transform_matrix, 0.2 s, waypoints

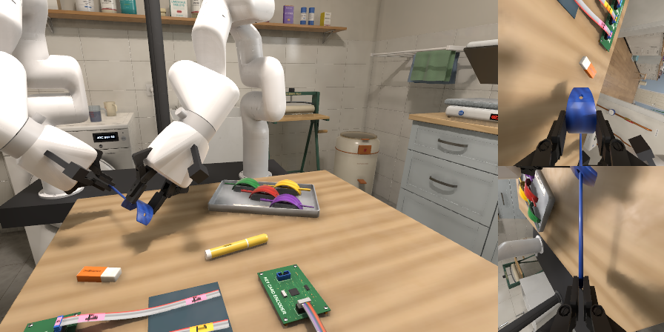R 387 -104 84, -34 62 -71, 36 -61 -71, 6. L 506 8 91, 35 -61 -71, 36 -61 71, 39. Camera 1013 92 309, -93 21 -32, 22 98 0
right matrix: 0.867 0.360 -0.344 0.387 0.498 -0.609 0.617 -0.104 0.013 -0.706 -0.708 0.084; gripper: 0.006
left matrix: 0.866 0.356 0.351 0.506 0.500 -0.611 -0.614 0.008 -0.004 0.707 -0.707 0.091; gripper: 0.039

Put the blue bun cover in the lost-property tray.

right matrix: 0.868 0.360 -0.343 0.402 0.497 -0.610 0.618 -0.095 0.013 -0.706 -0.708 0.084; gripper: 0.000
left matrix: 0.866 0.356 0.350 0.506 0.499 -0.611 -0.614 0.008 -0.005 0.707 -0.707 0.091; gripper: 0.029
